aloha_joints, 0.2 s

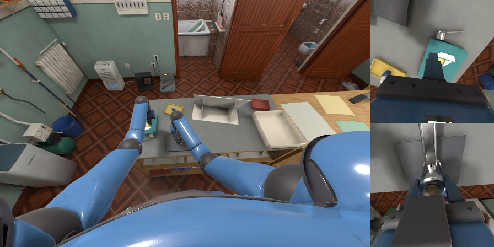R joints -21 23 72 0 -95 21, 540 -35 122, 0 0 -100, 0 -100 0, 55. L joints -6 40 50 0 -90 9, 657 158 158, 0 0 -100, -7 100 0, 0. Torso joints 830. Base. Camera 101 -12 924, 55 -9 -83, -16 -99 0
[-0.100, 0.699, 0.866, -0.002, -1.563, 0.166, 0.00, -0.374, 0.398, 1.260, 0.001, -1.660, 0.374, 0.59, 0.830, 0.000, 0.000, 0.000]

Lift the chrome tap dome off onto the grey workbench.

[-0.100, 0.700, 0.864, -0.002, -1.562, 0.166, 0.00, -0.374, 0.400, 1.256, 0.001, -1.658, 0.374, 0.47, 0.830, 0.000, 0.000, 0.000]
